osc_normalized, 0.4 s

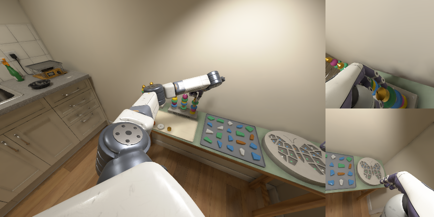R 477 31 423, 0 0 -100, 100 0 0, 96, tips 15 -12 123, 21 106 124, 4 106 125, -13 107 122, -28 104 102. L 591 533 163, 1 -1 -100, -2 -100 1, 7, tips 3 -31 124, 27 -61 126, 7 -45 69, -10 -42 62, -22 -40 56. Base. Head 63 40. Camera 89 75 609, 35 68 -64, 89 -46 0

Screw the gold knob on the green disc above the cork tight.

[0.000, 0.000, 0.000, 0.000, 0.000, 0.000, -1.00, 0.000, 0.000, 0.000, 0.000, 0.000, 0.000, 0.000, 0.000, 0.000, 0.000, 0.000, 0.000, 0.000, 0.000, 0.000, 0.000, 0.000, 0.000, 0.000, 0.000, 0.000, 0.84, -0.071, 0.109, 0.016, 0.057, -0.101, 0.025, 0.000, 0.000, 0.000, 0.000, 0.000, 0.000, 0.000, 0.000, 0.000, 0.000, 0.000, 0.000, 0.000, 0.000]
